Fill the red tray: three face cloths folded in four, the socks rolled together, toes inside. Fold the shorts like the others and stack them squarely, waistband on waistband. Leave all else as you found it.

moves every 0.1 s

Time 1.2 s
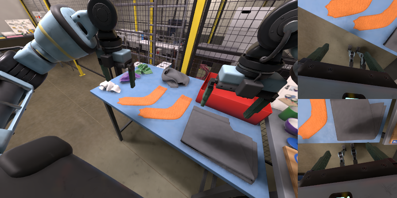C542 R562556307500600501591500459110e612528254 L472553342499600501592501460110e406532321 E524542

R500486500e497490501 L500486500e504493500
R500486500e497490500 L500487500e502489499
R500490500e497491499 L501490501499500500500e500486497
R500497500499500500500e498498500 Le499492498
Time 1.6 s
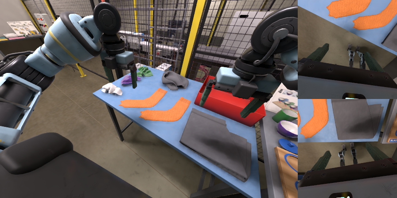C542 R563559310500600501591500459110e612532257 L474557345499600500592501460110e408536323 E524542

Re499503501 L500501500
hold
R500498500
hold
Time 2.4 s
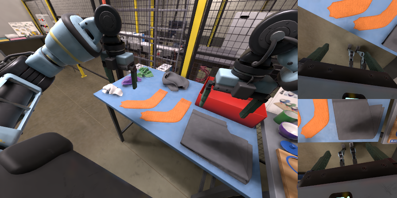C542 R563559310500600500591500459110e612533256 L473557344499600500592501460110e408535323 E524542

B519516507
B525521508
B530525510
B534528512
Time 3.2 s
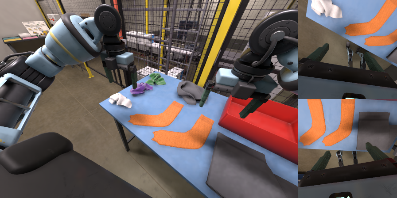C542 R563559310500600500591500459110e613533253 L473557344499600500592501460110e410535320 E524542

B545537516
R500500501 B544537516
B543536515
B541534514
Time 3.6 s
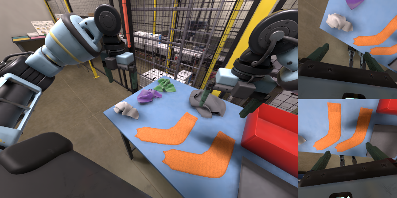C542 R563560310500600500591500459110e613533253 L474557344499600500592501460110e410535320 E524542

B539533514
B536530513
B532527511
B528523510
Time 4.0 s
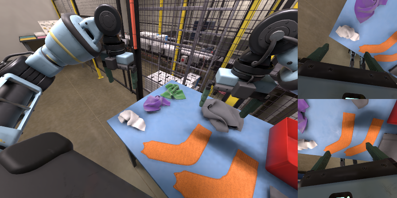C542 R563560310500600500591500459110e612533254 L474557344499600500592501460110e409535321 E524542

B523519508
B517514506
B512509504
B506504502
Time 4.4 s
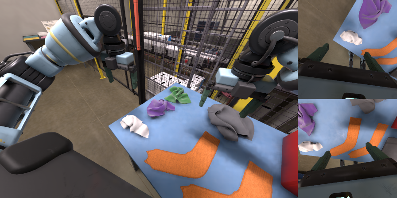C542 R563560310500600500591500459110e612533256 L474557344499600500592501460110e409535322 E524542

hold
hold
hold
hold
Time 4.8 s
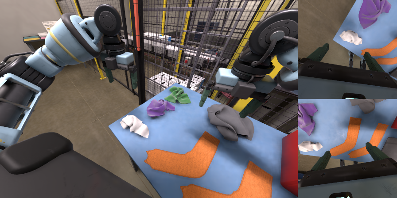C542 R563559310500600500591500459110e612533257 L473557344499600500592501460110e408535323 E524542

hold
hold
hold
E497500
E479497
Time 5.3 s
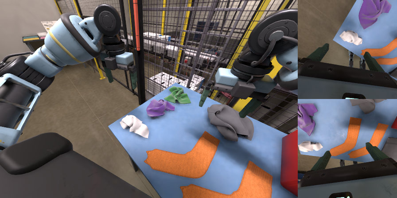C542 R563559310500600500592500460110e611533258 L473557344499600500592501461110e407535322 E523542

E449493
E416489
E395486
E394486
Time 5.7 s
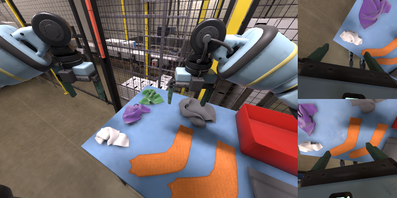C539 R532560325500600500600500494110e596534293 L436558326499600500600501495110e382536283 E503539

E412488
E445493
hold
hold
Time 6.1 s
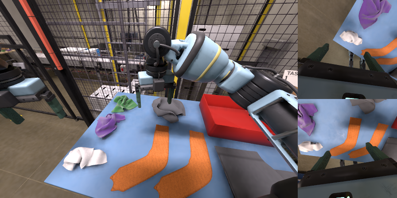C537 R508561329500600500598500519110e578534314 L415558306499600500598501520110e373537251 E489537

hold
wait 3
E499502
E495519
E489547
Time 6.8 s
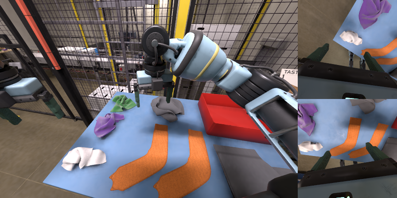C538 R507561329500600500598500520110e577534315 L414558306499600500598501521110e373536250 E488538

E483575
E481589
E482580
E488553
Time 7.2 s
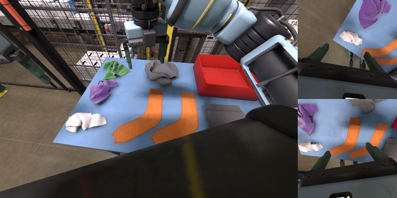C558 R500555335500600500596500527110e571528325 L409553304499600500596501528110e372531246 E484558

hold
hold
hold
hold
hold
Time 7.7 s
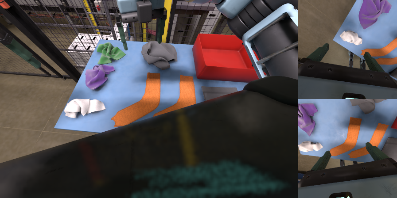C563 R498554337500600500596500529110e569527328 L407551304499600500595501530110e372530245 E483563

hold
R507506502500507500495e510498499 L513507497500499500495e500495500
R515512503500514500491e521495498 L527513495500499500491e501491501
R519514504500517500500e524494497 L532515494500498500500e502487502
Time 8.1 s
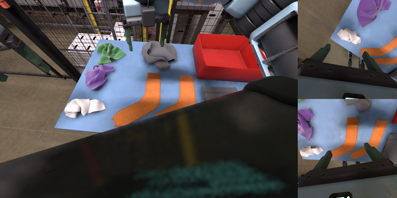C563 R502557337500600500599500515101e574526328 L415555303499600500595501531101e372528245 E483563

R519513504500517500495e523493496 L532515494500498500495e502487504
R517513504500517500500e523493496 L531515494500498499500e505492506
R517514504500517500495e522493495 L531515494500498499495
R517514504500517500500 L531515494
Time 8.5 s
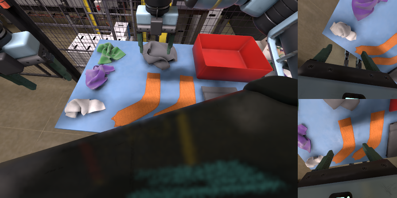C563 R510564339501600501599500489091e583524326 L429562300499600500594501534091e374525248 E483563

R518513504500517501496 L531515494500499500496
R518515504499517500500 L531516494499498500500
R517513504500516500495 L531515494500498499495
R517514504500516500500 L530516494500498499500
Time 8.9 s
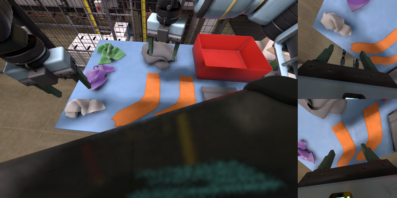C563 R518570341500600500593500464082e591527325 L442569298499600500593501537082e378527256 E483563

R518513504500517500495 L530515494500498500495
R518514504500517500500 L531515494
R518514504500517500496 L532515494500499499496
R517514504500517500500 L531515493500498499500
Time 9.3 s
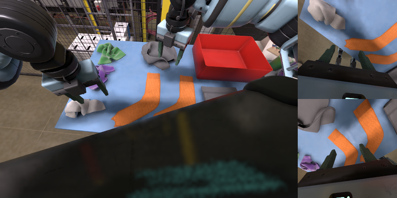C563 R526576343500600500581500441073e598530322 L456576295500600500592500539073e385529264 E483563

R517513504500517500495 L531515493500498500495
R518514504500516500500 L531515494500498500500
R518514504500516500495e515503493 L531515494500498500495
R518513504500517500500 L531515494e523504519
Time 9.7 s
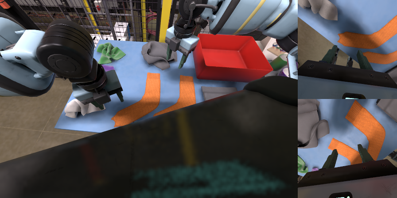C563 R533582344500600500563500422063e605532319 L470583292499600500591501542063e394531273 E483563

R517513504500517500496 L531515494500499499496e525504518
R517514504500517500500 L530515495500498499500
R517514504500517500495 L530516494500498499495
R518513504500516500500 L531515494500498500500
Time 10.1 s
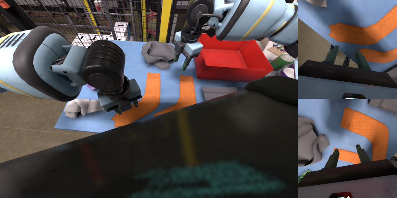C563 R541588346500600500541500409054e611534316 L483589290500600500590500544054e406534281 E483563

R518514503500516500495 L531515493500498500495
R518514504500517500500 L531515494
R517514504500517500496 L531515494500499500496
R517513504500517500500 L531515494500498500500
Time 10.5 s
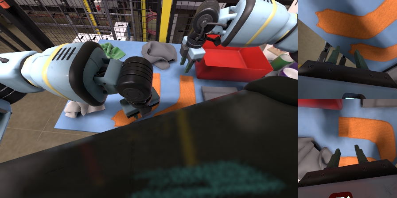C563 R549594348500600500516500401045e617537312 L497596287499600500589501546045e419538287 E483563

R518514504500517500495 L531515494500498499495
R518514504500516500500 L531515494500498499500
R516514504500515500500 L529515494e529508505
R511518502500510500500 L520517496500499500500e520507503
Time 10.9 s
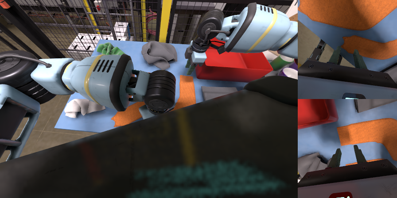C563 R556601350500600500492500400040e621539309 L510603285500600500588500548040e433543290 E483563

R506522501 L510520498e511509501
R502525500 L505521500
R502524500 L505520500
R503524499e499506500 L506520500
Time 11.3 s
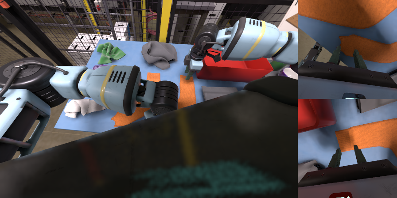C563 R558611349500600500491500400040e622543308 L513612284500600500587500549040e437547290 E483563

R503522500e501504499 L506519499
R502514500e500502500 L503511500
L500504500
R499499500
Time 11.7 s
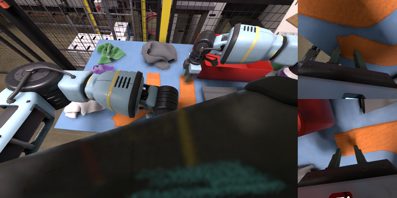C563 R559616349500600500491500400040e621544308 L514616284500600500587500549040e438550290 E483563

hold
R500501500 L501500501
R501504501 L505503504
R501506501 L508506506
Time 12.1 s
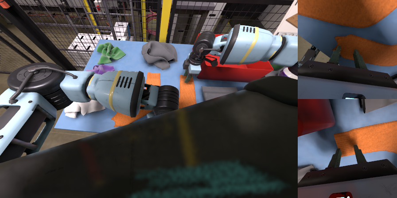C563 R559617349500600500491500400040e621544308 L515617285500600500587500549040e439551290 E483563

R501506500 L505506504
R500505500 L502505501
R500504500 L500505500
R500504500 L500504500
